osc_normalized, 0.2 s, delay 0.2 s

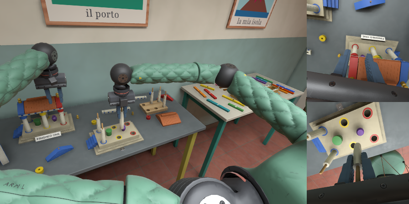R 593 373 161, 0 -1 -100, 17 -98 0, 16. L 665 661 211, 0 0 -100, -17 98 0, 32. Camera -58 411 651, 82 -23 -53, -21 -97 9

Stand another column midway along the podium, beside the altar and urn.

[-0.007, 0.001, -0.035, 0.000, 0.000, 0.000, 1.00, 0.001, -0.001, 0.000, 0.000, 0.000, 0.000, 0.41]
